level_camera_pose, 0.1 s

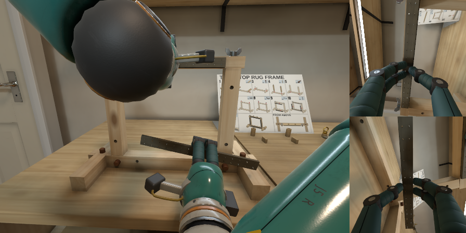R 51 165 296, 10 -2 100, 18 -98 -4, 17, tips 0 -17 146, 12 17 146, -12 17 146. L -15 -26 362, 10 -5 99, 2 100 5, 3, tips 0 11 145, 12 -9 147, -12 -9 146. Base. Head 0 15. Camera 266, 0 27 96, 100 0 0
R513541324510498600518402496017t500500500i500500500m500500500 L496494340510495599502600505003t500500500i500500500m500500500 B500500500 E500500

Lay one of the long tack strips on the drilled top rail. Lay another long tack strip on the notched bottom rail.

R513541324510498600518402496002t500512495i500492497m500490497
